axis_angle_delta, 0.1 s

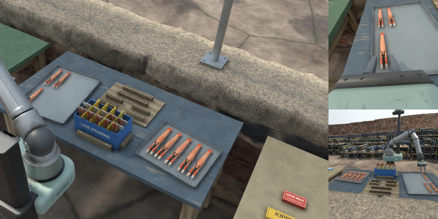R 408 469 61, 76 8 -65, 10 -100 0, 36. Base. Camera -639 -761 1401, 69 27 -67, 45 -88 11

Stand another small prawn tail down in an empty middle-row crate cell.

position: 0.1 0.0 -0.4; rotation: -0.26 -0.97 0.01 0.2
base: 0.0 0.0 0.0
